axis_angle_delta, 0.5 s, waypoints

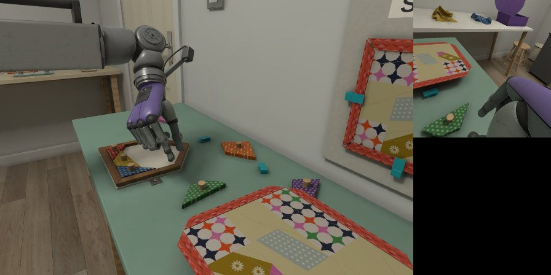R 699 50 79, 38 -22 -90, -60 -80 -6, 10, tips 15 27 122, 15 68 123, 7 36 86, -9 31 78, -19 32 69. Base. Camera 619 -396 299, 29 87 -40, 95 -32 0

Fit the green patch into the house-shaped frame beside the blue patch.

position: 4.0 -4.5 -3.7; rotation: -0.26 0.04 -0.96 5.2; gripper: 1.0; thumb: 0.0 0.0 0.0; index: 0.0 0.0 0.0; middle: 0.0 -0.1 -0.1; ring: 0.0 0.0 -0.1; little: 0.0 0.0 0.0
base: 0.0 0.0 0.0
